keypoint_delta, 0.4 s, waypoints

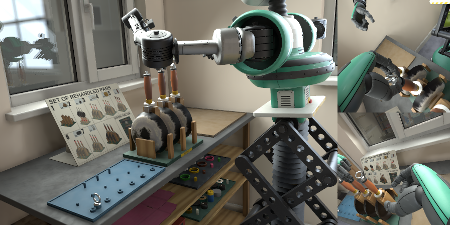R 186 107 1472, -50 47 -72, -82 0 57, 21, tips 14 22 125, 15 72 126, 6 43 74, -10 40 66, -22 39 59. L -41 127 1275, 0 100 1, -81 1 -58, 13, tips 16 -32 124, 24 -59 125, 6 -61 125, -10 -43 56, -22 -42 51. Base. Camera 490, -1 25 97, 100 6 0

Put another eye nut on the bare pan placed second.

R500500500t500500500i500500500m500500500r500500500l500501500 L501500502490501520511501476t500501500i500499500m500499500r500500500l500500500 B500500500
